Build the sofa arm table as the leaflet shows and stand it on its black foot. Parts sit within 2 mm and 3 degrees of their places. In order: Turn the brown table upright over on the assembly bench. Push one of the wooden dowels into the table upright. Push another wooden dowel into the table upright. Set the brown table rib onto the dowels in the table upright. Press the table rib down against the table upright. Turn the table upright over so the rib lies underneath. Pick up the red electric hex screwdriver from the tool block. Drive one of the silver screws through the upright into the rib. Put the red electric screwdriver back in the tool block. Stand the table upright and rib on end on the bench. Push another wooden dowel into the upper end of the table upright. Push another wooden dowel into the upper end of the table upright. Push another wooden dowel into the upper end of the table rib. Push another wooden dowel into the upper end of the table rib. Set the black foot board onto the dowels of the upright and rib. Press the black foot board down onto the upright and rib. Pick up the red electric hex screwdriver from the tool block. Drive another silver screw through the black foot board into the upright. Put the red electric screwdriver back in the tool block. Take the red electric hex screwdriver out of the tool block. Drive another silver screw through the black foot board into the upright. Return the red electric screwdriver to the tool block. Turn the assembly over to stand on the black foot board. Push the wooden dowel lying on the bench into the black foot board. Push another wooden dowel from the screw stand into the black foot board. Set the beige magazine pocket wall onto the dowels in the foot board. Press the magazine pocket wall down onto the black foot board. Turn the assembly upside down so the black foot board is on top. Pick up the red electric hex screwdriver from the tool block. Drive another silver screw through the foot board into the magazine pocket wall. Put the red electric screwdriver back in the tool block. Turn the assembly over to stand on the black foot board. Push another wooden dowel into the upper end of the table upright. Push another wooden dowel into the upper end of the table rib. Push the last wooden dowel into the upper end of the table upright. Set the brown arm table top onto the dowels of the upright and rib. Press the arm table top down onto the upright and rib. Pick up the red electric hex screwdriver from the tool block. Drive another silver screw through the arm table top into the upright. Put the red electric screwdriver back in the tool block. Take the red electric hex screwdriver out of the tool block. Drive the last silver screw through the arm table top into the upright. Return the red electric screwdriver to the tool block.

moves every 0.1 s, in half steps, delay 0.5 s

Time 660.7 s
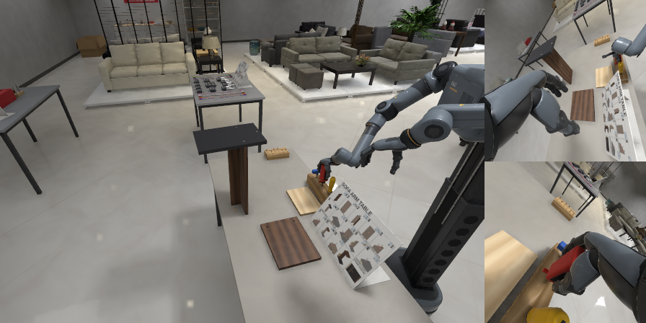C533 R622723559500600500472500596058t517510624i527584625m506584625r484584621e695628575 L621620435500600500572500431072t516498624i528409625m506409625r483409621e716550382

R500500500t500504500i500495500m500495500r500495500
Rt500499500i500495500m500495500r500495500
Ri500495500m500495500r500495500
Ri500495500m500500499r500495500
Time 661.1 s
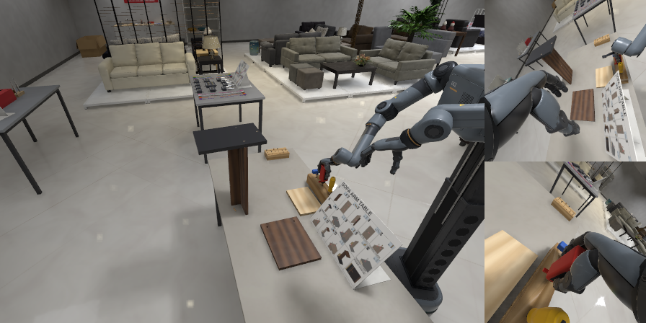C533 R622723559500600501473500596047t517514624i526578625m506578625r485578621e695628575 L621620435500600500572500431072t516498624i528409625m506409625r483409621e716550382

Ri500498500m500501500r500495500
Rt501520497i499491498m500494498r500496500
Rt503539489i498481494m500488497r500497500
Rt505551479i498473489m500484494
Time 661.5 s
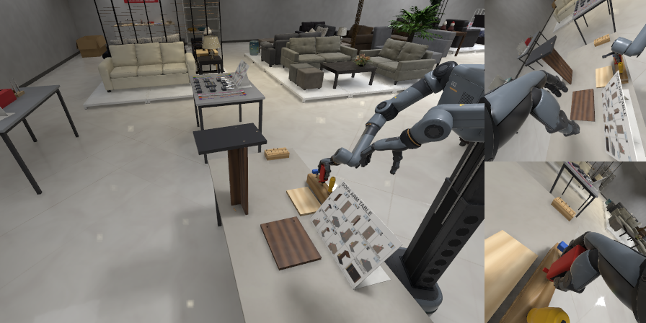C533 R622723559500600501473500596040t517515624i526572625m506573625r485572621e695628575 L621620435500600500572500431072t516498624i528409625m506409625r483409621e716550382

Rt506548480i498472489
Rt507548479i497470489m500481494r500497500
hold
Rt509548479i497470488m500480493
